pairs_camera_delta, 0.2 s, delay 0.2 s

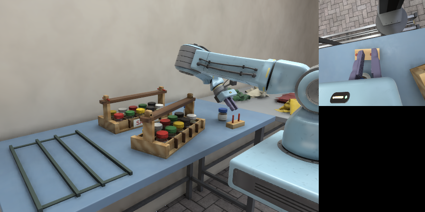R 339 9 1064, 47 82 -32, -75 17 -64, 18. Base. Camera 383, 0 -97 -26

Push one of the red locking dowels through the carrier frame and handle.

position x=-2 y=+26 z=+11 rotation rx=+0.0 ry=-0.1 rz=+0.0
